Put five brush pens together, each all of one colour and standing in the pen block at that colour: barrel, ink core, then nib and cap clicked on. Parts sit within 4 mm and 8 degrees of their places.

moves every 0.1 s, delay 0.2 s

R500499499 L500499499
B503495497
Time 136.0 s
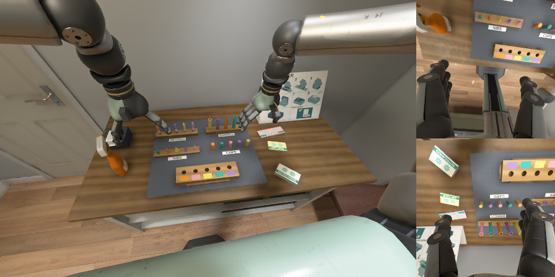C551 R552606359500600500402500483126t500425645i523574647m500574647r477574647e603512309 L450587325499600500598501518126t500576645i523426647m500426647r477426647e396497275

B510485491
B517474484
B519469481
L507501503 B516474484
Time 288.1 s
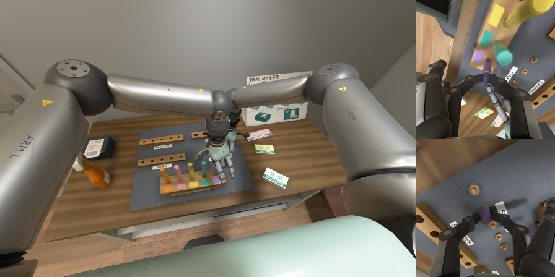C551 R525661368499600497484496401017t500481645i523602629m500516647r477602629e574548330 L510638327504600495450506586006t500514644i523423645m500490646r477423646e442538310

Ri500494505m500482492r500494505
Rt500513495i500494505m500481492r500494505 L499506498
Ri500493505r500493505 L499509498
Rt500513495i500493505m500480491r500493505 L499512498
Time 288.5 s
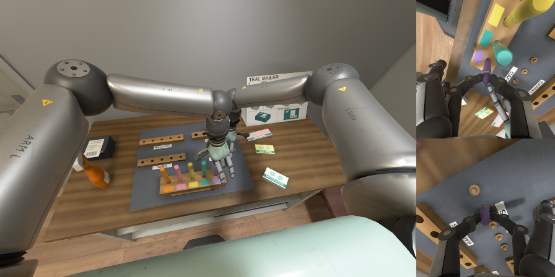C551 R525661368499600496484496401013t500483644i523595635m500514646r477595635e574548330 L510638327504600495450506586006t500514644i523423645m500490646r477423646e442538310

Rr500494504 L498514498
Ri500495503r500494504 L498514499
Ri500497502 L498512499
L498508498
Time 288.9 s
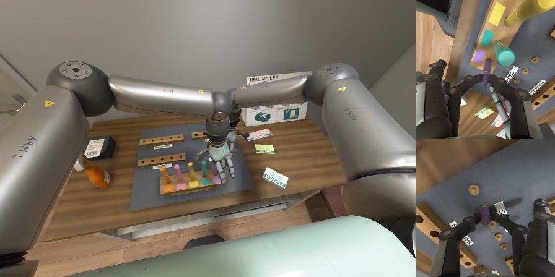C551 R525661368499600497484496401013t500483644i523589640m500514646r477588640e574548331 L510639327504600495450506586006t500513643i523423645m500489645r477423646e442539310

Ri500498501r500499500 L498502498
L498498498
L499495498
Ri500498501r500497501
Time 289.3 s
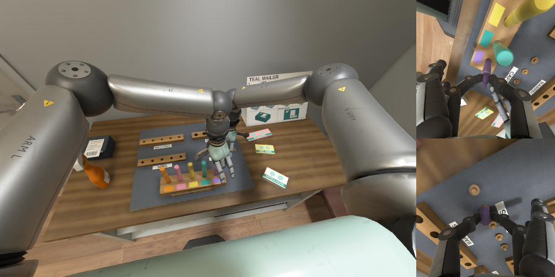C551 R525661368499600496484496401013t500483644i523586642m500514646r477584643e574548330 L510638327504600495450507586006t500514643i523423645m500489646r477423646e442538310

Ri500498501r500496502
Ri500498501r500495502
hold
Ri500498501r500497501 Lt500489496m500517492
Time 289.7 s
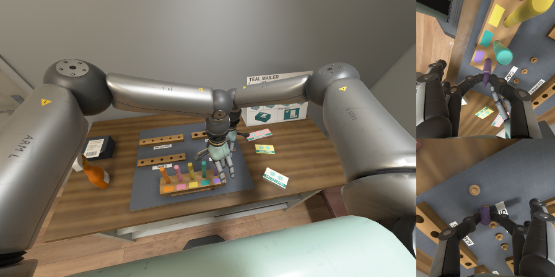C551 R525661368499600496484496401013t500483644i523584643m500514646r477582643e574548330 L510637326504600495450506586007t500514644i523423645m500490646r477423646e442538309

L499502500t500496499m500506498
L499505500t500501500m500499500
hold
R499498499 L499502498t500501500
R499491499 Lt500501500m500500499
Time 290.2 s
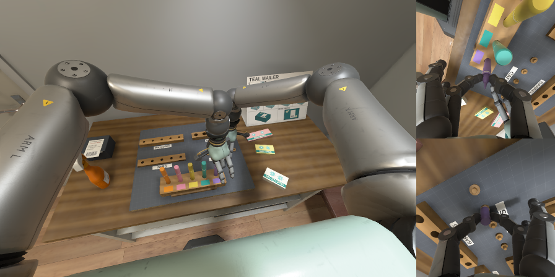C551 R525661368499600496484496401013t500483644i523582644m500514646r477578645e574548330 L510638327504600495450506586008t500515644i523423645m500488647r477423646e442538309

R499482499 Lt500504500m500498500
R499470499500498500500 Lt500509500i500492496m500491500r500492496
R500460499500496500500 L499499498t500514500i500486492m500486500r500486492
R500451499500495500500 L500492498t500518501i500481488m500485500r500481488
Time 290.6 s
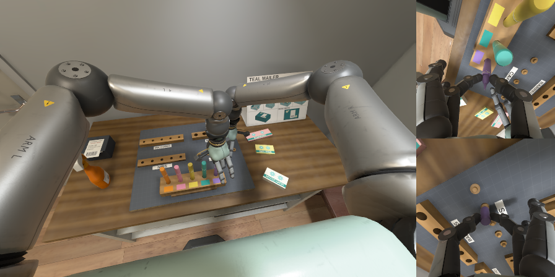C551 R524657368499600496484496401013t500483644i523582644m500514646r477578645e575546329 L510639327504600495450506586011t500516644i523423645m500487646r477423646e442539309

R499447498500494499500 L500484499i500485490m500487500r500485490
R497450495500494499500e500470494 L499475498t500512500i500489492m500489500r500489492
R496456491500494500500e500473493 L496468498t500510500i500493495m500490500r500493495e496479496
R493464483500495500500 L487469497t500506500r500496496e490470493
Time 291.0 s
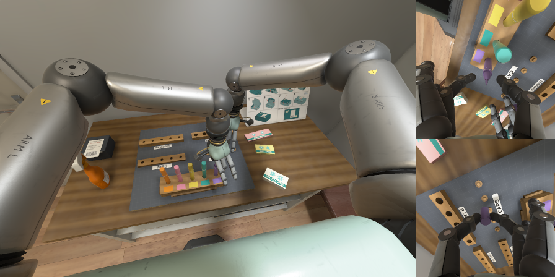C551 R524635367499600497492497400013t500483644i523582644m500514646r477578645e578531327 L510635327504600495450506586045t500533645i523403634m500470646r477403634e441535309

R490473474500495500500 L475474496t500502500i500498498e480471492
R486484465499495499500 L463482494501500501500r500499499
R482491458499495499500 L454487493i500498498
R479496453500494500500 L449490493i500496497
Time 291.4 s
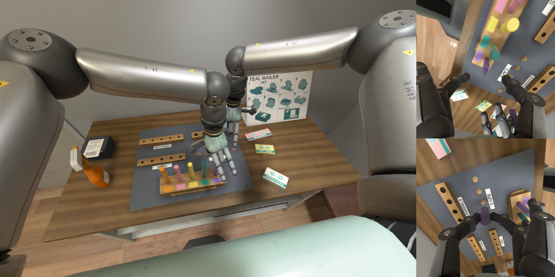C551 R521621359500600497500497400013t500483644i523582644m500514646r477578645e580523324 L502622326503600495450506586059t500540645i523399631m500463646r477399630e432524306

R480498451500493500500 L448490493
R482500453500494500500 L449491493501500501500i500498498
R484502459499495500500e490499502 L451491493e459491481
R489504471499497500500 L450490493501500501500e460491477
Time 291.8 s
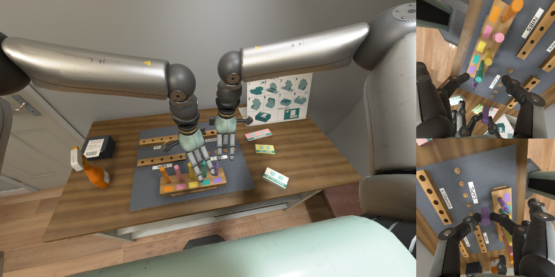C551 R514620342500600497508497400013t500483644i523582644m500514646r477578645e581522324 L484619324503600496450505586059t500539645i523398630m500462646r477398629e417521301

R493505482 L450490493e460494475
R496504491 L450491493e462494473
R499501497 L450491493501500501500e468487470
L451490493e470487468
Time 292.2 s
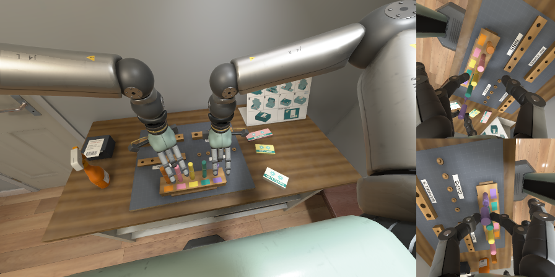C551 R509621329501600497513496401013t500483644i523582644m500514646r477578645e577522325 L460614321502600498450503586059t500539645i523397629m500462646r477398629e394517288

L451490492e470494468
L450490492500499501500
R500499499 L451491493501499501500
L455492494
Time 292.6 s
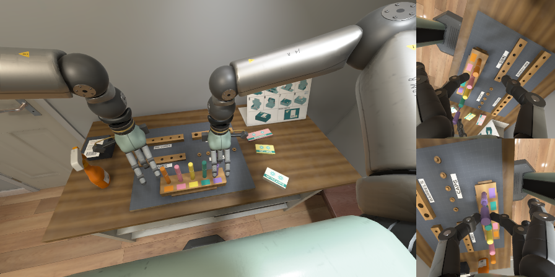C551 R509622329501600496513496401013t500483644i523582644m500514646r477578645e577522325 L438610318502600499450502586059t500539645i523397629m500462646r477398629e380514273

L462493494501500501500
L473494496
L484496497
L493497499
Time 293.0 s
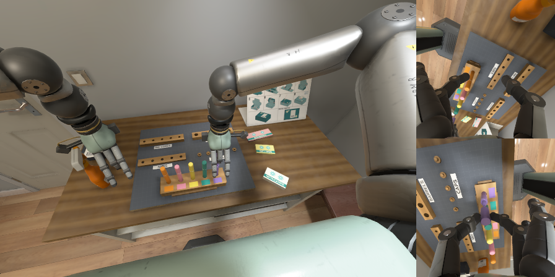C551 R509622329501600496513496401013t500483644i523582644m500514646r477578645e578522325 L422608316501600500449501586059t500539645i523397629m500462646r477398629e373516263

hold
L501499499500500501500
hold
hold
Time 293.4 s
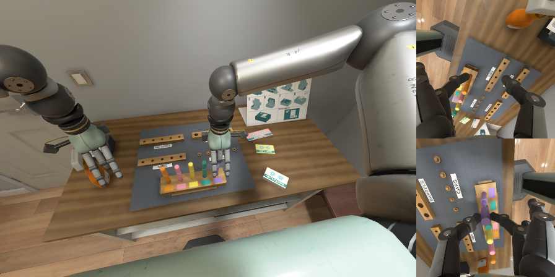C551 R509622329501600496513496401013t500483644i523582644m500514646r477578645e577522325 L417607316501600500449500586059t500539645i523397629m500462646r477398629e371517260

hold
L502499499
R502500499
hold
hold
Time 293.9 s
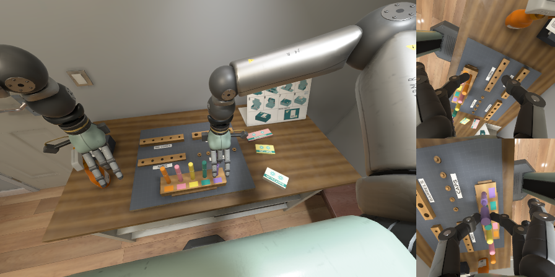C551 R510622329501600496513496401013t500483644i523582644m500514646r477578645e577522325 L417607316500600500449500586059t500539645i523397629m500462646r477398629e371517261

hold
R502501499
R503504499499500501500
R503508499
R503511499500500500500 L502499499
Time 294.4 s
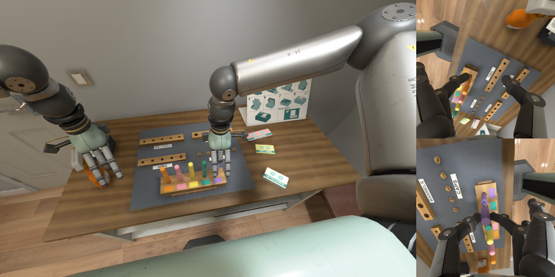C551 R510623329501600496513496401013t500483644i523582644m500514646r477578645e578523325 L417607316500600500449500586059t500539645i523397629m500462646r477398629e371517261

R502512499
R500512499
R500511499
R501509499
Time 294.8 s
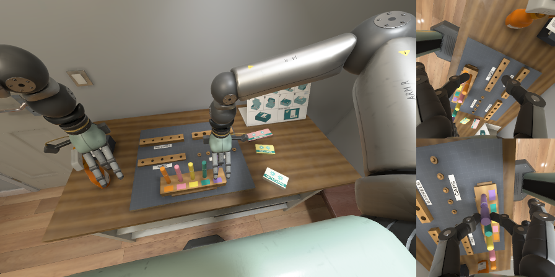C551 R511628329501600495513495401013t500483644i523582644m500514646r477578645e578526326 L417607316500600500449500586059t500539645i523397629m500462646r477398629e371517261

R501507499
R501505499
R501503499
hold
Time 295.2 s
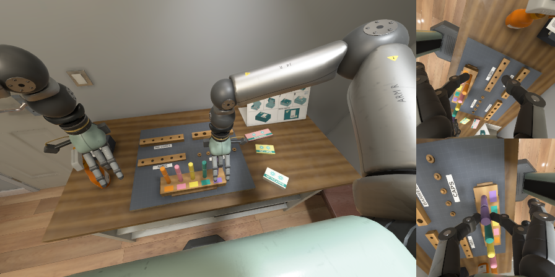C551 R510632329500600496513496401013t500483644i523582644m500514646r477578645e577529327 L417607316500600500449500586059t500539645i523397629m500462646r477398629e371517261

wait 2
R501502499t500507498m500489496
R501503499t500499500m500499500
Rm500501500
R502504499t500499500
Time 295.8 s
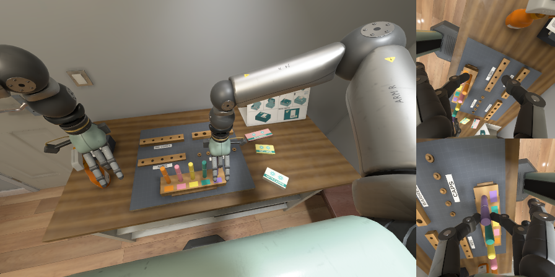C551 R510632329500600496513496401014t500483644i523582644m500515646r477578645e577529327 L417607316500600500449500586059t500539645i523397629m500462646r477398629e371517261

R501505499t500499500m500501500
R501505499t500499500
R501512498501500500500t500495500i500501499m500505500r500502499
R500520498502500500500t500491500i500511493m500509500r500512494 L501499498
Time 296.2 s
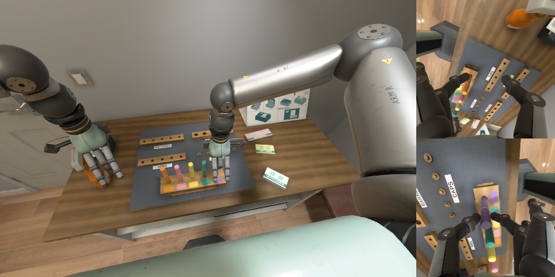C551 R510634329501600496513495401017t500481644i523582644m500517646r477578645e577530327 L417607316500600500449500586059t500539645i523397629m500462646r477398629e371517261

R499528498502500501500t500488501i500514492m500512501r500517491
R499532499502500501500i500513491m500510501r500516490e492518505
R500530499502500500500i500511492r500512491
R500522499502499500500i500508493r500507494
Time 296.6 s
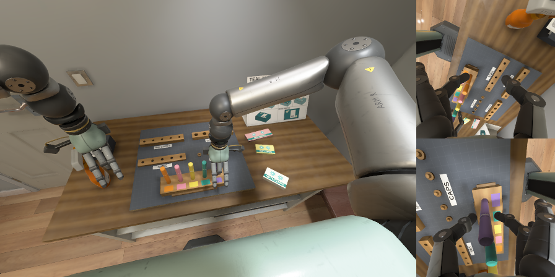C551 R510644329500600498513498401035t500473645i523592637m500526646r477592638e575535329 L417607316500600500449500586059t500539645i523397629m500462646r477398629e371517261

R501517498t500498500i500506495r500509493
R502514499
R503512499r500504496
R504514499500501500500i500504496
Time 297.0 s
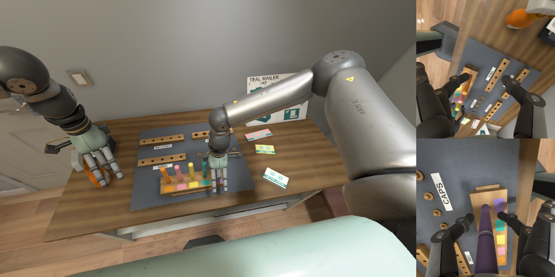C551 R510653329500600500514500401043t500469645i523600632m500530647r477601631e572542330 L417607316500600500449500586059t500539645i523397629m500462646r477398629e371517261

R504514499
hold
hold
hold
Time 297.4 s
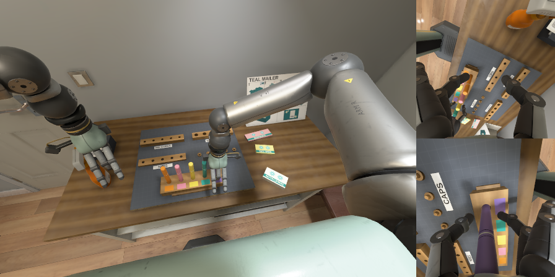C551 R509654330500600501513501401044t500468645i523600631m500530647r477602629e572543331 L417607316500600500449500586059t500539645i523397629m500462646r477398629e371517262

hold
R503503497t500502500i500502498m500498500
R502492497t500505500m500495500
R502479499499500500500m500495500
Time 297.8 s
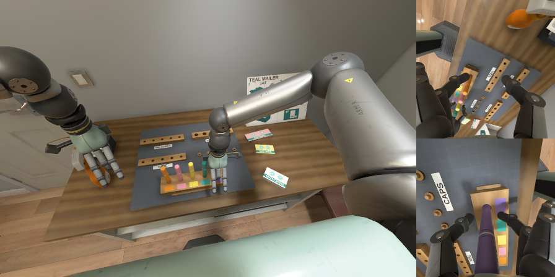C551 R510654330500600501513501401044t500468645i523600631m500530647r477602629e572542331 L417607316500600500449500586059t500539645i523397629m500462646r477398629e371517262

R502467499498500500500t500505500i500503497m500495500
R502462498498500500500t500505500m500495500e508476495
R502465498498500500500t500505500m500495500e505476494
R502473499498500500500t500505500m500495500 Le503497502
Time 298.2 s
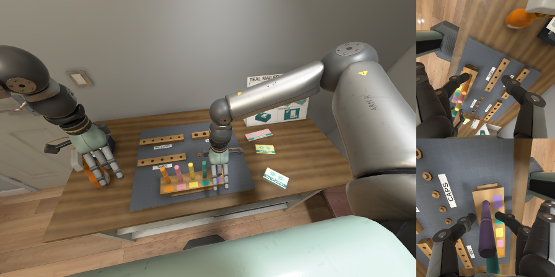C551 R510644329500600498513498401033t500473645i523599632m500524647r477602629e575537329 L417607315500600500449500586059t500539645i523397629m500462646r477398629e371517260

R502483500t500505500m500495500
R501490500t500505500m500495500
R501495500499500500500t500505500m500495500
Rt500505500m500495500
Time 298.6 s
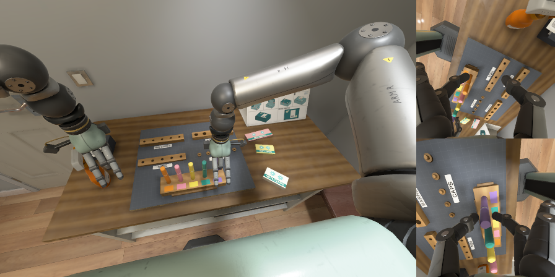C551 R510633329500600496513496401021t500479645i523599633m500518647r477602629e577529327 L417607316500600500449500586059t500539645i523397629m500462646r477398629e371516261

Rt500505500m500494500
Rt500502499m500496498
Rt500505498i500502499m500490496r500497503
Rt500508496i500498502m500486493r500494505
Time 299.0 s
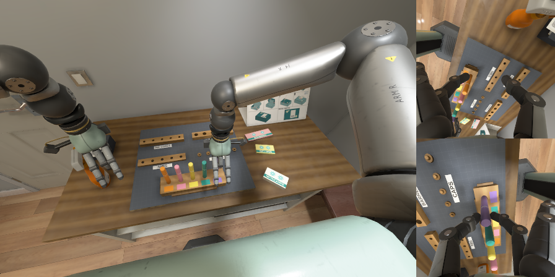C551 R511632329500600495513495401015t500482645i523599633m500515648r477602629e577528327 L417607315500600500449500586059t500539645i523397629m500462646r477398629e371516260

R500499499t500509496i500494504m500487494r500494505
R500496499t500510497i500494505m500487495r500494505
R501493499t500509497i500494505r500494505
R501494499i500493504r500493505
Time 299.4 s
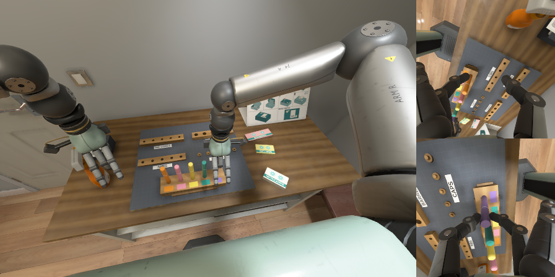C551 R510632329500600495513495401012t500483645i523595635m500513646r477597633e577528327 L417607316500600500449500586059t500539645i523397629m500462646r477398629e371516260

Ri500495503r500493505
R501499499i500495503r500493504
Ri500493504r500493504
R501500499t500507498i500495503m500490497r500497502
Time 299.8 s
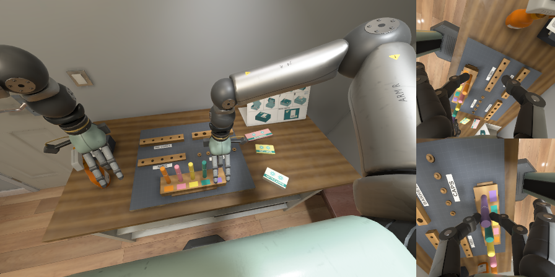C551 R510631329500600495513495401012t500483645i523588640m500514646r477589640e577527327 L417607316500600500449500586059t500539645i523397629m500462646r477398629e371516260

R502504498t500502499i500501500m500496499r500502499
R503508498t500499500i500505497m500500499r500504498
Rm500500499
R501501499t500499500i500500499m500501500
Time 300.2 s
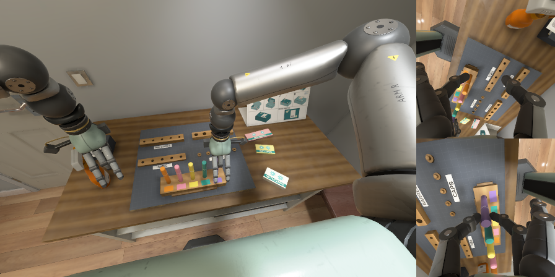C551 R511632329500600495513495401014t500483645i523586642m500515647r477587641e577528327 L417607316500600500449500586059t500539645i523397629m500462646r477398629e371516260

Rt500499500i500498501m500501500
Rt500497500i500504497m500503500
Rt500493500i500509494m500507500r500504497
R501498499t500490500i500515490m500510500r500508494
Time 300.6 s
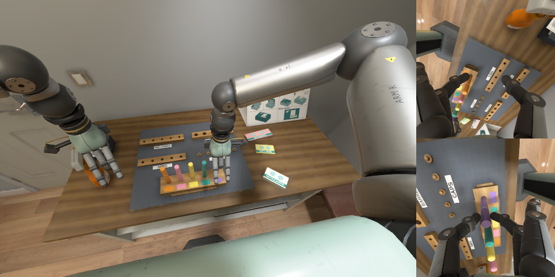C551 R511633329500600495513495401018t500481645i523582644m500517646r477589640e577529327 L417607316500600500449500586059t500539645i523397629m500462646r477398629e371516260

R501492499t500488500i500516489m500512500r500508494
R502483499t500488500i500510492m500512500r500509493
R509474501501503500500t500488500m500512500
R518469504501506500500t500491500i500504497m500509500r500504496
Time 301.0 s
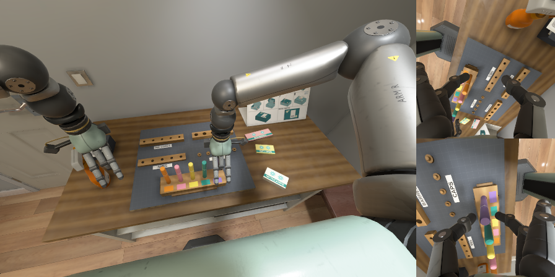C551 R511631329500600495513495401038t500471645i523595636m500527647r477597634e578528326 L417607315500600500449500586059t500539645i523397629m500462646r477398629e371516260

R531470508501509500500r500502498
R543475511502510499500r500502498e539486480
R549477513502511499500i500504497r500504496e539482475
R550479513501511500500i500504496e536485473
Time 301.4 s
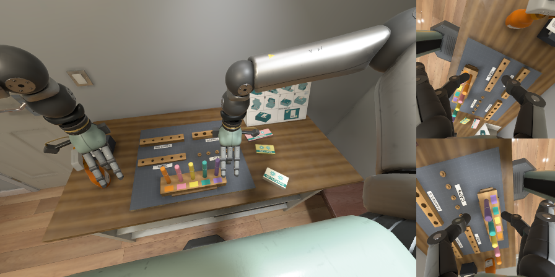C551 R523617332500600498501498400058t500461645i523598633m500537647r477599632e592521320 L417607315500600500449500586059t500539645i523397629m500462646r477398629e371516260

R545481512501510500500i500504496e534494476
R539483511502508499500e529497479
R529487508501505499500
R518491504500503499500
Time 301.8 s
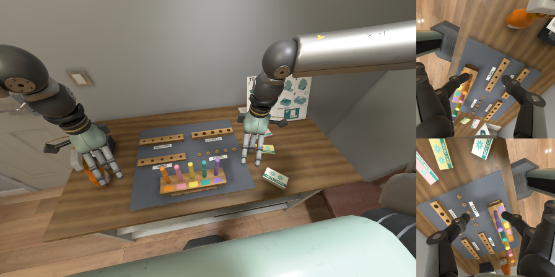C551 R540610338499600499487499401059t500461645i523601630m500537646r477600632e604517311 L417607316500600500449500586059t500539645i523397629m500462646r477398629e371516261

R509495502
hold
hold
hold
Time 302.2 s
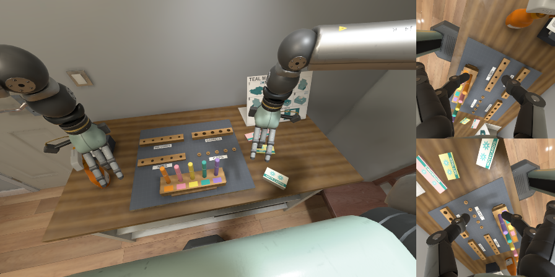C551 R547606340500600500483500401059t500461645i523603629m500538646r477600632e610516306 L417607316500600500449500586059t500539645i523397629m500462646r477398629e371516261

hold
hold
hold
hold
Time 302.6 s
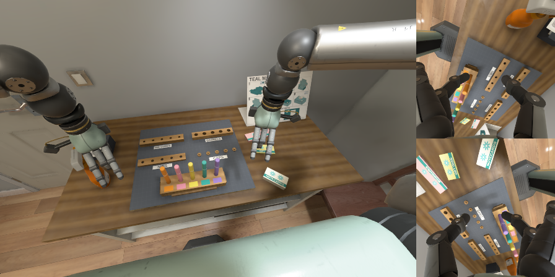C551 R547606340500600500483500401059t500461645i523603629m500538646r477600632e610516306 L417607316500600500449500586059t500539645i523397629m500462646r477398629e371516261

hold
hold
hold
hold
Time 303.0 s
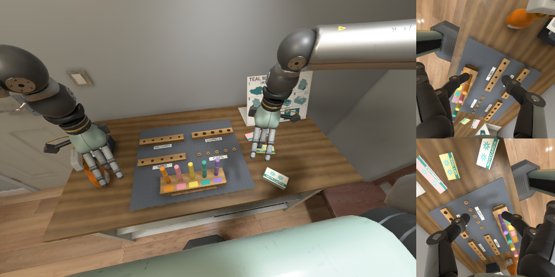C551 R547606340500600500483500401059t500461645i523603629m500538646r477600632e610516306 L417607316500600500449500586059t500539645i523397629m500462646r477398629e371516260

hold
hold
hold
hold
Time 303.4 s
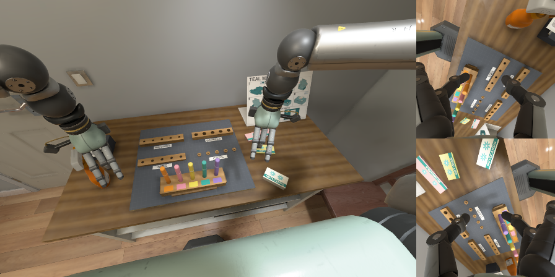C551 R547606340500600500483500401059t500461645i523603629m500538646r477600632e610516306 L417607316500600500449500586059t500539645i523397629m500462646r477398629e371516261

done
